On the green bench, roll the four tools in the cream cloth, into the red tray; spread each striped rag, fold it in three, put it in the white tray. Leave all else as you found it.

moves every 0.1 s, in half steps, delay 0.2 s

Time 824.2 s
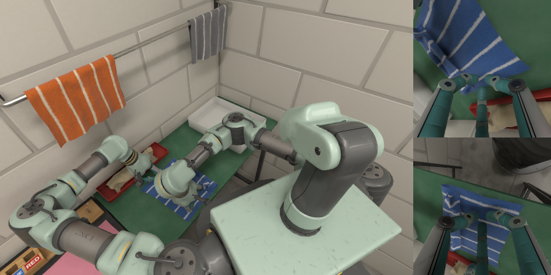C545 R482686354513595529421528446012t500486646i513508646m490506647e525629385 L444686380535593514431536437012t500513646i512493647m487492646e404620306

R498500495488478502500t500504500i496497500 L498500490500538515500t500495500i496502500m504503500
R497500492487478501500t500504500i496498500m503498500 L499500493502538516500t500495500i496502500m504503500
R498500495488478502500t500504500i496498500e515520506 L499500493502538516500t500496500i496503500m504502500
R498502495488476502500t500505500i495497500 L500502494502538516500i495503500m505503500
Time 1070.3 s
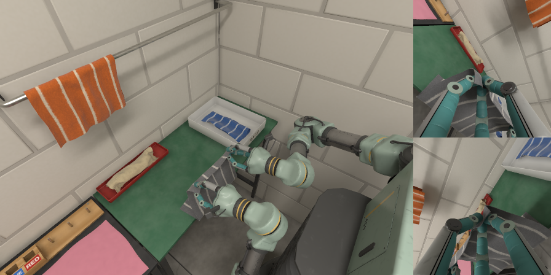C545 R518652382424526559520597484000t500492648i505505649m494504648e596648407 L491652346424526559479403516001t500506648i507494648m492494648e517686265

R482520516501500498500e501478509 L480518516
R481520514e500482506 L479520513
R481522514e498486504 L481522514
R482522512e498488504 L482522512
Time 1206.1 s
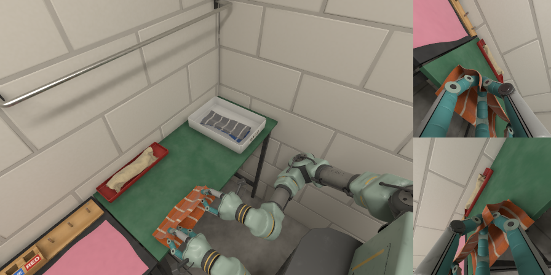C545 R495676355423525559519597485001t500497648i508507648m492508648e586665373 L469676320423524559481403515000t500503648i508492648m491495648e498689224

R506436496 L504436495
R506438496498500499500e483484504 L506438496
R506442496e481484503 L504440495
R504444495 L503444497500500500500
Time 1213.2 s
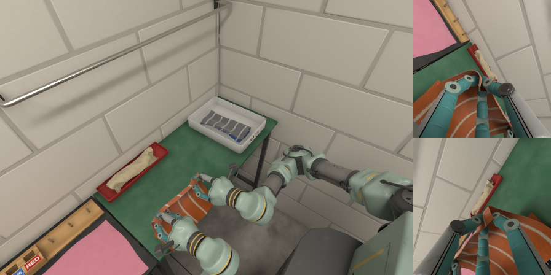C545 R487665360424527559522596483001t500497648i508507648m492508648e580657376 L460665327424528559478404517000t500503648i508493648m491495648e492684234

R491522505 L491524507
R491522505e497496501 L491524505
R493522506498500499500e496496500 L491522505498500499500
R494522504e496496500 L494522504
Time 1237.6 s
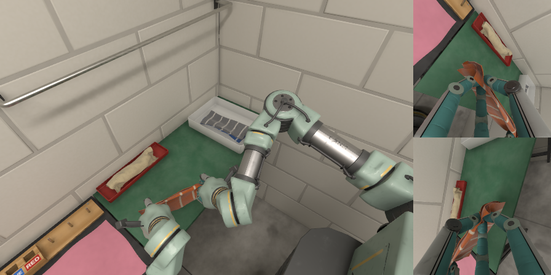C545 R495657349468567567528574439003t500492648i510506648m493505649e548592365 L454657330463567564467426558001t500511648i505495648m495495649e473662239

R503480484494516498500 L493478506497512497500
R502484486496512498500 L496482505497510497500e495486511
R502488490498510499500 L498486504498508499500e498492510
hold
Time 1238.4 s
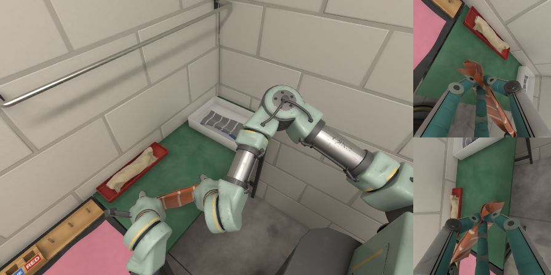C545 R495653346478569569522572434003t500492648i510506648m493505649e545585358 L452653332471569566471428563001t500511648i505495648m495495649e470658240

hold
L504498500
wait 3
B501500498
B505499490
B512497478
B519494466
B526492455
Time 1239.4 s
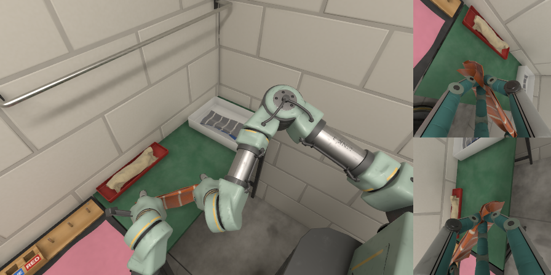C545 R496653348479569569521572434003t500492648i510506648m493505649e547585361 L453653334472569567472428563001t500511648i505495648m495495649e468658245

B531490444
B535488435
B539487428
B542486424
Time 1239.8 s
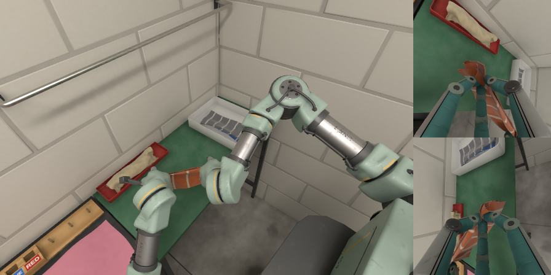C545 R503653370489569571512572432003t500492648i510506648m493505649e557585377 L459654363482569570481428567001t500511648i505495648m495495649e462658275

B543485420
B543484419
R504496500499500502500 B543485420
B542486423
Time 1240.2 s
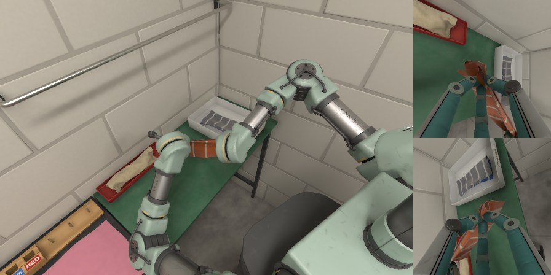C545 R522653401505569572496572431003t500492648i510506648m493506649e576585397 L477653404497569572496428569001t500511648i505495648m495495648e460658319

B539487428
R502496494 B535488435
B531490443
B526492453
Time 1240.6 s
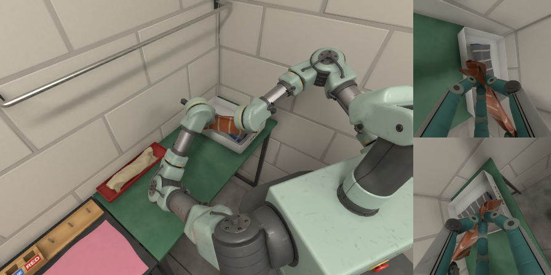C545 R546653428520570569481572433003t500492648i510506648m493506649e598585411 L504653440513570571512428569001t500511648i505495648m495495648e467658358

B520494464
B513496476
B506498489
hold
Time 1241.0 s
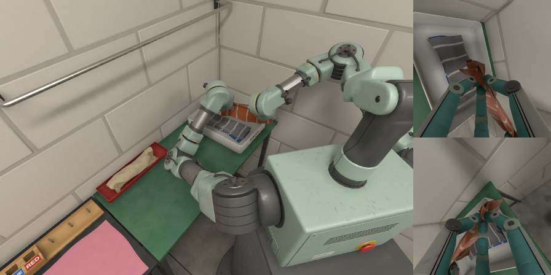C545 R564653440529570566472572436003t500492648i510506648m493506649e610584416 L523653458522570568520428567001t500511648i505495648m495495648e475658379

hold
hold
hold
hold
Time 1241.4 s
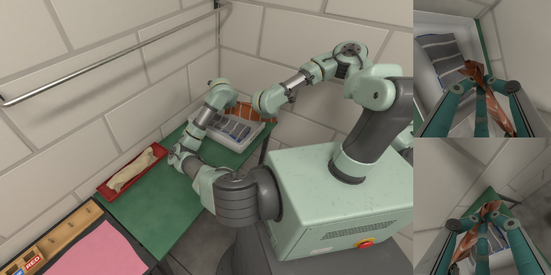C545 R565653440529570566472572436003t500492648i510506648m493506649e611585416 L524653458523569569521428566001t500511648i505495648m495495648e475658379

hold
hold
hold
hold
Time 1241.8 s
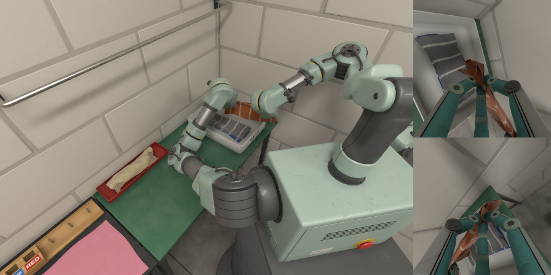C545 R565653441529570565472572436003t500492648i510506648m493506649e611585416 L524653459523569568521428566001t500511648i505495648m495495648e475658380

hold
hold
hold
R497498501 L498496504
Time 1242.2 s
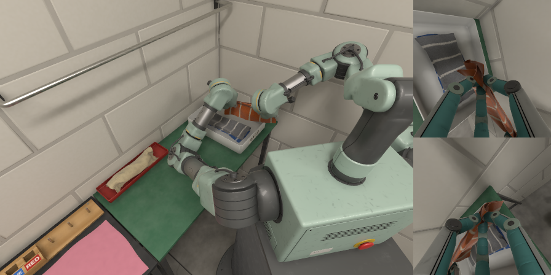C545 R565653441529570565472572436003t500492648i510506648m493506649e611585416 L524653459523569568521428566001t500511648i505495648m495495648e475658380

R491496505500502500500 L492496508500502500500
R484496513499504502500 L486496518
R478498517497506501500 L479496524497504501500
R472498521497506501500 L476496531497504501500
R468498524497508501500 L475496533497506503500
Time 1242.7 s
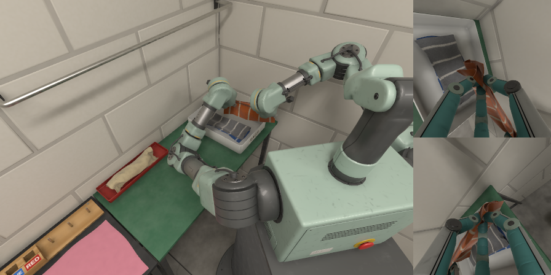C545 R562653443530570564470571436003t500492648i510506648m493506648e609586416 L522653462523570568522428566001t500511648i505495648m495495648e475657380

R470496524499508502500 L477496534497506501500
R472496525498508504500 L477494534497506501500
R473496523498506504500 L479496535497504501500
R475498524497506503500 L482496533499504502500
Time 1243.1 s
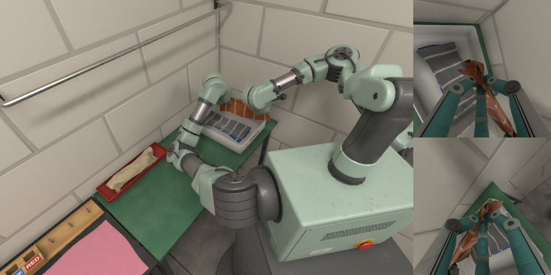C545 R557653447533571562467570437003t500492648i510506648m493506648e604588416 L517653468525571565525430567001t500511648i505495648m495495648e474654382

R475498522497508501500 L483496534498506504500e516484518
R478496521497508501500 L484496532497506503500e516484518
R479496519499508502500 L485496531497506501500
R481498520499506502500 L488496529497504501500
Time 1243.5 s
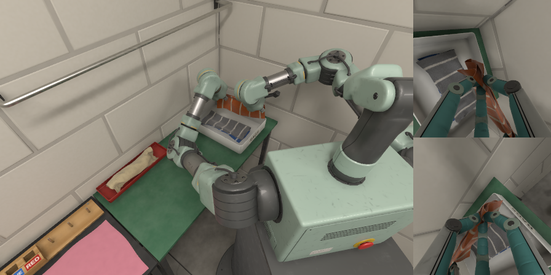C545 R553653451535573559464569437003t500492648i510506648m493506648e600591416 L514653474526573564527431567001t500511648i505495648m495495648e476651384

R483498521498508504500 L488496529497504501500
R483498519497506503500 L489496530497504503500
R485500520494506504500 L492500529494504504500
R486508522493506506500 L494508530491504505500
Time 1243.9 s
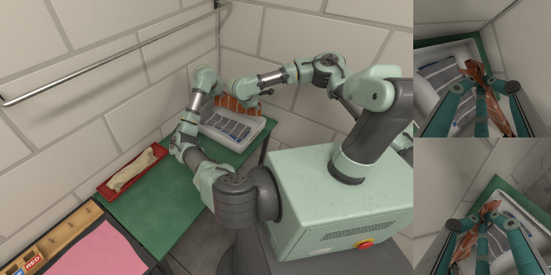C545 R549653455536574557460567438003t500492648i510506648m493506648e596593415 L512653479527574562530433568001t500511648i505495648m495495648e478647387

R490516524492506508500 L496516531491502505500
R492526525491506507500 L496524531490502504500
R495530522491504507500 L499530528489500506500
R497534518491504507500 L501532524489500506500
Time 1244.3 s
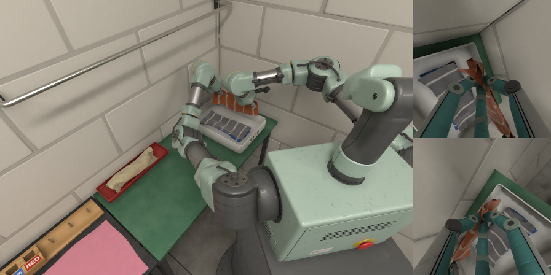C545 R546655459536577552456563437003t500492648i510506648m493506648e593598415 L510655485527578557533437570001t500511648i505495648m495495648e482643391

R501534513492502508500 L504532517491500505500
R505532509493502506500 L505532509494500504500
R507532505496502505500 L507530503494500504500
R506530502496500505500 L506530500
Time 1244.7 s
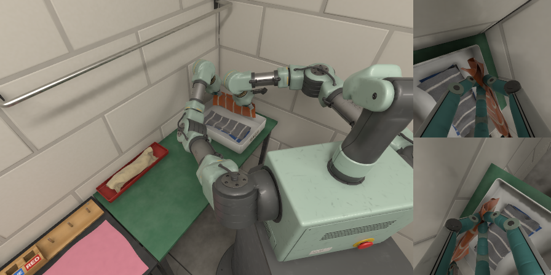C545 R545662463534582547452558434003t500492648i510506648m493506648e593604416 L510662489525582552535442574001t500511648i505495648m495495648e486640394

R506526500 L504526500497500503500
R506518500 L503520499
R503510497499500502500
hold
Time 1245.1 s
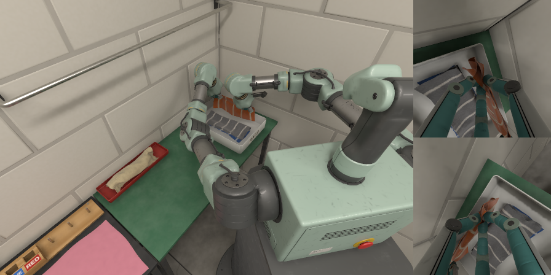C545 R546667463533583545451555433003t500492648i510506648m493506648e594607417 L510667490523584550536445575001t500511648i505495648m495495648e488640394

hold
hold
hold
R503496499
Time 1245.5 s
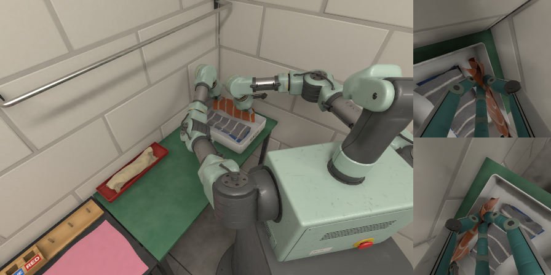C545 R546668463532584544450555433003t500492648i510506648m493506648e594608417 L510668490523584550536445576001t500511648i505495648m495495648e488641394

hold
R502498496 L500498494
R499498491 L499498491
R497500488500502500500 L497500486498500499500
R495502485 L496502483
R494504484 L493504482
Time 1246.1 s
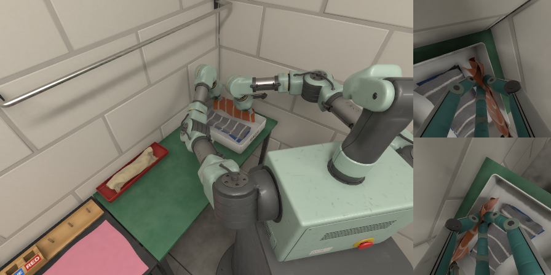C545 R546669463532584544450555433003t500492648i510506648m493506648e594608417 L510669490523584550536445575001t500511648i505495648m495495648e487641393

R494506482 L493506482500502500500
R492508484 L493506482
R492510484501500498500 L493508482
R492512484 L492510484503500499500
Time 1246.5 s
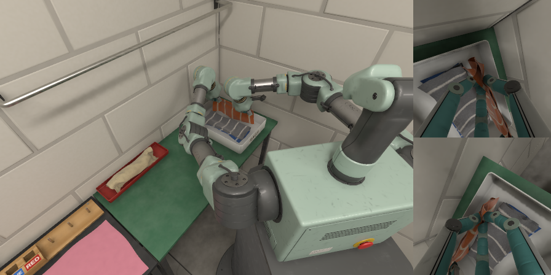C545 R544670460533584544450555433003t500492648i510506648m493506648e592608416 L508670487524584549536446576001t500511648i505495648m495495648e485644392

R494512484 L492512484
R494512484503500499500 L492512484
R494510484 L494512484
R492510484 L494510484503500499500
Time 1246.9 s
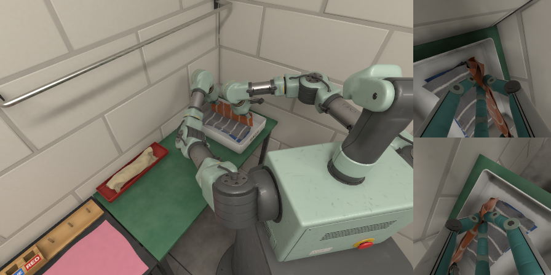C545 R543672458534583544450555433003t500492648i510506648m493506648e590610415 L507672485524583550536445575001t500511648i505495648m495495648e482647389

R492510484 L494510484
R492512484 L492510484
R492512484501500498500 L492510484
R492510484 L492510484
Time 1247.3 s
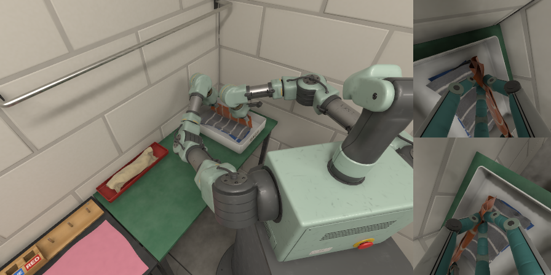C545 R541675456534583545451556434003t500492648i510506648m493506648e589611415 L505675482525583551536444574001t500511648i505495648m495495648e480650387

R494510484503500499500 L492512484
R494510484 L492510484503500499500
R494512484 L492510484
R492510484 L492510484
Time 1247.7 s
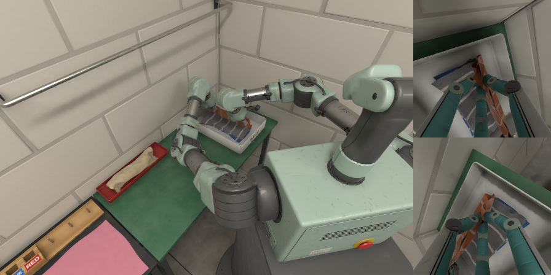C545 R539677453535582546451557434003t500492648i510506648m493506648e586612414 L503677480525582551536443574001t500511648i505495648m495495648e478653384

R492510484501500498500 L492510484
R492510484 L494510484
R494512484503500499500 L494510484503500499500
R493512486 L493512486e500518489
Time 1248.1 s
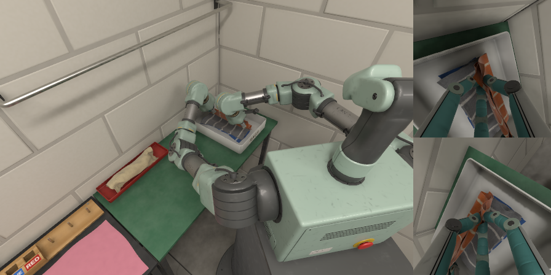C545 R537679451535582546451558435003t500492648i510506648m493506648e584614413 L502679478525582552535442574001t500511648i505495648m495495648e475656381

R493512486 L491510485
R493512486 L491512485
R493512486 L493512486
R495512487 L493510486
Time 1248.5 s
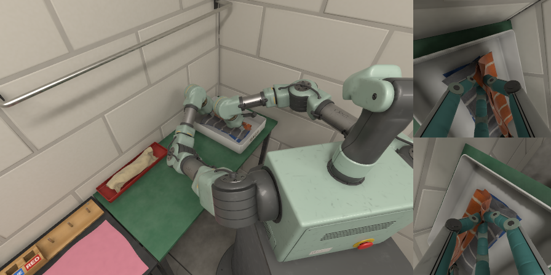C545 R536682449535581547452559435003t500492648i510506648m493506648e582615412 L500682476526581553535441573001t500511648i505495648m495495648e474659379

R495510487 L495510487
R496508490 L496508490
R498506490 L499506493
hold
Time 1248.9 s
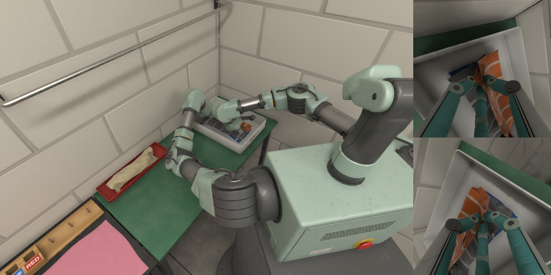C545 R534684447535581547452559435003t500492648i510506648m493506648e581617411 L498684474526581553535441573001t500511648i505495648m495495648e473660377

L502498496
hold
hold
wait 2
R505496498
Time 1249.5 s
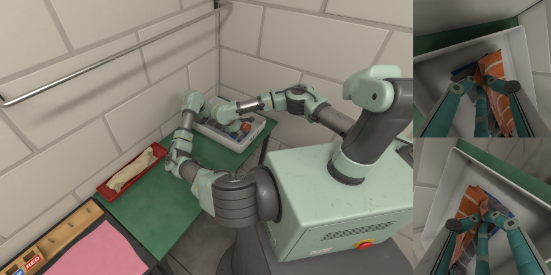C545 R534685447535581547452559435003t500492648i510506648m493506648e580617411 L498685473526581553535441573001t500511648i505495648m495495648e473661376

hold
hold
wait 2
R499498493503500499500 L500500494503500499500
R496500490503500497500 L498502490505500498500
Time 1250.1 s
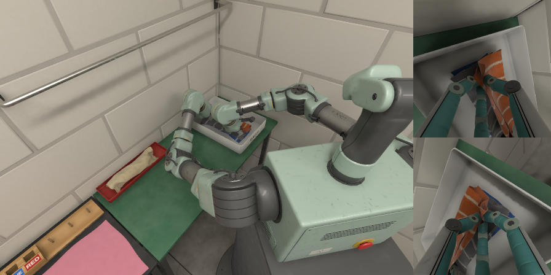C545 R534685447535581547452559435003t500492648i510506648m493506648e581617411 L498685473526581553535441573001t500511648i505495648m495495648e473661376

R495502487506500496500 L494504489505500498500
R494504489506500496500 L494502489507500499500
R496502490506500496500 L498500490508500497500
R498502490506500496500 L499500491508500497500
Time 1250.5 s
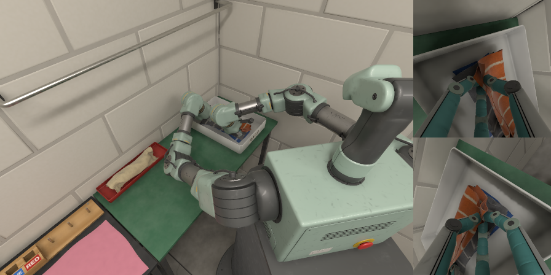C545 R533686445537579549453561437003t500492648i510506648m493506648e578618410 L497686472527579555534439571001t500511648i505495648m495495648e471663374

R499500493506500496500 L499500493506500496500
R499500493506500496500t500519489 L498498495505500498500i478515482
Rt500512492i484491488m516489487 Lt500486492i485511488m515511488
R500496496500500500500t500499497i497498495m502498495 Lt500499496i500502495m500502495
